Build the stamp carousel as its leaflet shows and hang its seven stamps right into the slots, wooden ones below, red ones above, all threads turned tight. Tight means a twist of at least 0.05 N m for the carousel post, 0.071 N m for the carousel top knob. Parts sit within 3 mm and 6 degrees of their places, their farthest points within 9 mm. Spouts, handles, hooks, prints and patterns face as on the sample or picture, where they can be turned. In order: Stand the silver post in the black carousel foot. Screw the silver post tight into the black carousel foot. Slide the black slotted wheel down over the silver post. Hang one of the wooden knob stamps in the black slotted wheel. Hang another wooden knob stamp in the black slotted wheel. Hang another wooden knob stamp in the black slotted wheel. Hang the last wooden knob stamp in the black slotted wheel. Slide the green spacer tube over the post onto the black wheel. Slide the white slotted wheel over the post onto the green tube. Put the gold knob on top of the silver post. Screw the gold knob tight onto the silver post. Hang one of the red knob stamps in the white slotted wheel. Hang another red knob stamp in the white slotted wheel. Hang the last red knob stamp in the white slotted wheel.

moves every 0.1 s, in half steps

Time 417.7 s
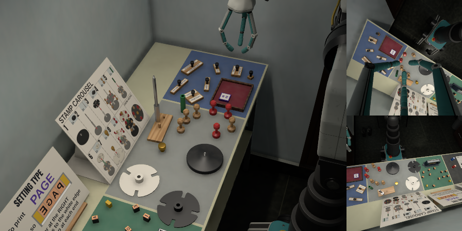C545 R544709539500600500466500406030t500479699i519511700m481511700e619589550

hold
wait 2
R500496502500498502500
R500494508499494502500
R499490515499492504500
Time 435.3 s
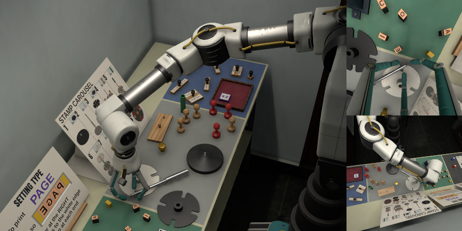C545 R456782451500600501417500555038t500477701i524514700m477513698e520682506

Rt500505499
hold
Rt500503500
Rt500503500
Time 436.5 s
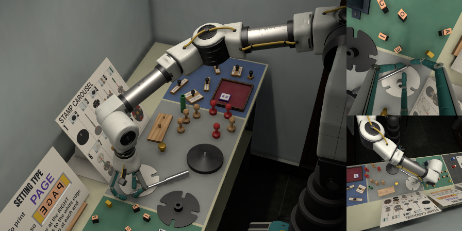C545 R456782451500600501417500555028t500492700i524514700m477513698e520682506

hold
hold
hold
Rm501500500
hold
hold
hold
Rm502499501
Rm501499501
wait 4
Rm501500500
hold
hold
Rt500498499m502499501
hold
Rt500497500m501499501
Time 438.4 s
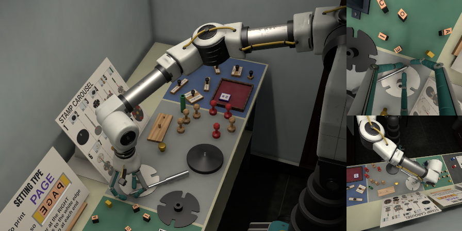C545 R456782451500600501417500555029t500490699i524514700m478513698e520682506

Rt500496501
Rt500496501
Rt500496500
hold
Rt500496500
Rt500496501
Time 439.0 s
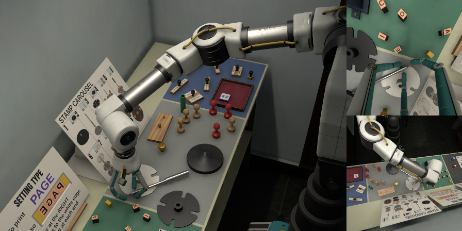C545 R456782451500600501417500555033t500485699i524514700m477512698e520682506

hold
R501504498t500500501
Rt500502500
hold
Rt500502499
hold
R501502498
Rt500501500
R501498498500502500500
R502496500t500502500
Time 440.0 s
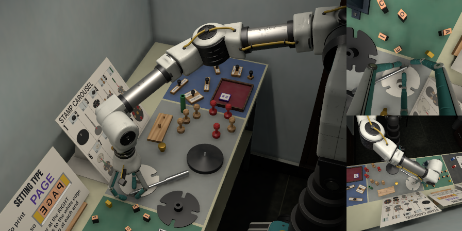C545 R456782451500600501417500555033t500485699i524514700m477513698e520682506

R500496500500504500500t500501500
R500496502500504500500t500499500
R501496504500506500500
R501496504500506500500
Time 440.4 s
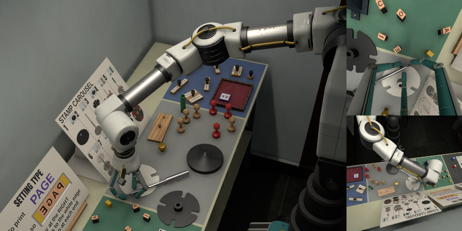C545 R456782451500600501418500557032t500485699i524514700m478512699e520682506

R501496504500506500500
hold
hold
hold
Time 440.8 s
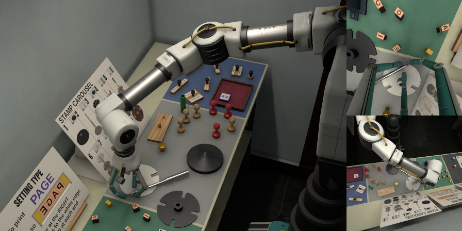C545 R456782452500600500419500559032t500484699i524514700m478512699e520682507

Rm502499501
hold
Rm502499501
Rm502499501
Rm503499500
Rm503498500
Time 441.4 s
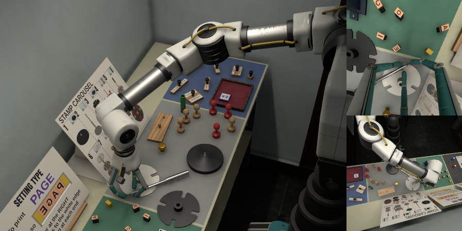C545 R456782452500600500419500559030t500484699i524514700m482511700e520682507

Rm504498500
hold
Rm503498500
hold
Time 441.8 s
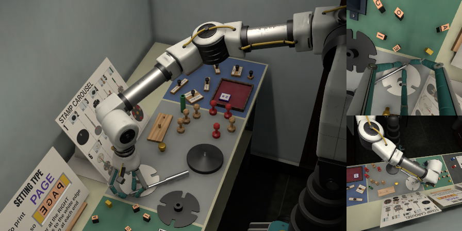C545 R456782452500600500419500559026t500484699i524514700m486508700e520682507

hold
Rt500502501m503499500
Rm503499500
Rt500503500m503498500
Rt500504500m503498500
Rt500504499m503498500
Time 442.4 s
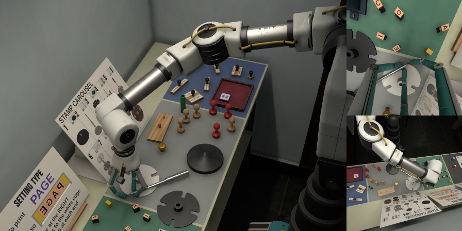C545 R456782452500600500419500559022t500487700i524514700m489506700e520682507

Rt500504499
Rt500506498m504497499
Rm505496498
Rm504495498
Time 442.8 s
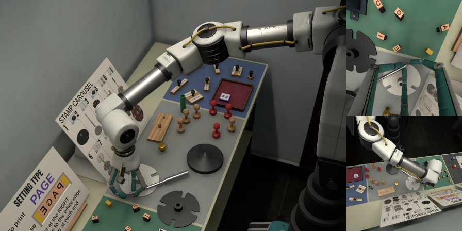C545 R456782452500600500419500559020t500490700i524514700m490507700e520682507

Rt500505499m504494498
hold
hold
hold
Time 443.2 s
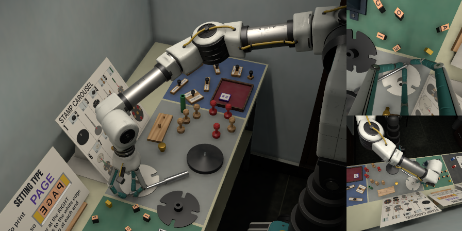C545 R456782452500600500419500559020t500490700i524514700m490507700e520682507

hold
hold
R500500500
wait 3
R502498500
R502494500
R501488498
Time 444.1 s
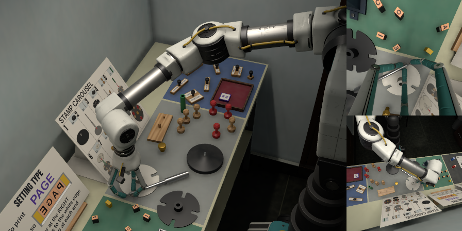C545 R456782452500600501419500559020t500490700i524514700m490507700e520682507

R500482498
R497472495
R495466495
R490458492
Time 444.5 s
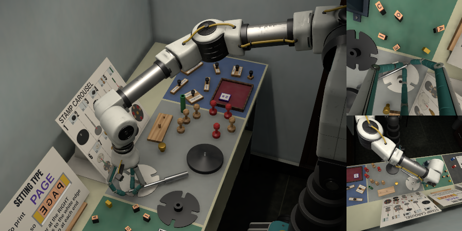C545 R455778452500600501419500559020t500490700i524514700m490507700e520680508

R488454491
R486452491
R486452491t500498500
R490450494
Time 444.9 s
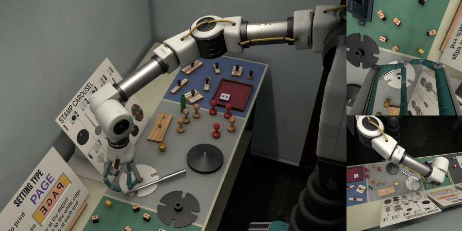C545 R453771451500600500419500559015t500492699i524514700m493502699e519676507

R495448497
R506446501
R515448503
R515456503
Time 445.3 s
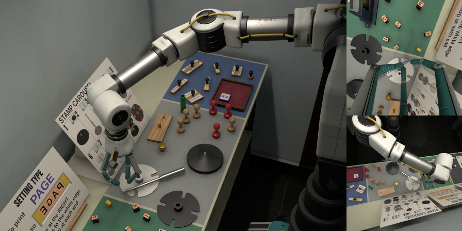C545 R454763451500600500419500559016t500492699i524514700m493501699e519672508

R513468503
R509482502500502500500
hold
hold
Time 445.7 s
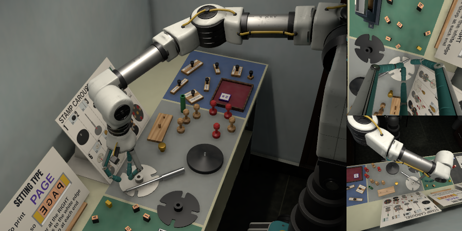C545 R455760452500600500420500560016t500492699i524514700m493501699e519670511

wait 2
Rt500498499i504502500m499503499
hold
R501498498t500497500i504502500m498503500
Rt500496501i504502500m496503501
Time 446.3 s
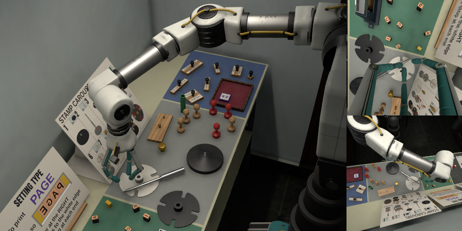C545 R455760452500600500420500560023t500489699i528516700m492505698e519670511

Rt500496501i504502500
Rt500496500i504502500m496502500
Rt500497500i504502500m497502500
Rt500496500i503502500m496502500
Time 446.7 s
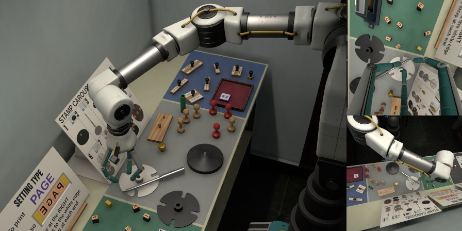C545 R455760451500600500420500560033t500484699i533519700m487507699e519670511

Rt500496501m496502501
Ri501501500m496502501
Rt500499500
Rm499501500
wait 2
R500504500
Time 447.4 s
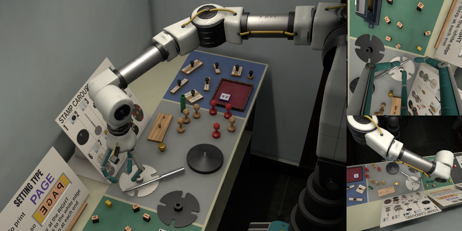C545 R455760452500600500420500560040t500480699i534520700m483510699e519670511

R499514502
R496530509
R493544512
R491556514
